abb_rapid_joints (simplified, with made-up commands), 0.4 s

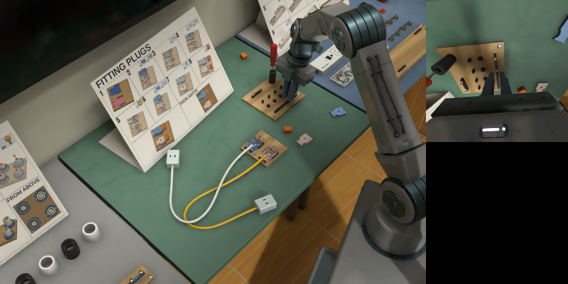R joints 34 40 -14 94 25 55 47, 473 -338 800, 7 20 -98, -95 31 0, 12. Torso joints 412. Base. Camera 147 788 1932, 30 -57 -76, -90 -44 -2
MoveAbsJ [33.8,40.3,-14.3,93.9,24.7,54.9,47.3], v10, fine, tool0;
g_MoveTo 12.3;
Set_torso [412.4];
Set_base [0.0,0.0,0.0];

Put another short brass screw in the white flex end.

MoveAbsJ [33.9,40.9,-14.1,94.1,24.9,54.2,47.0], v20, fine, tool0;
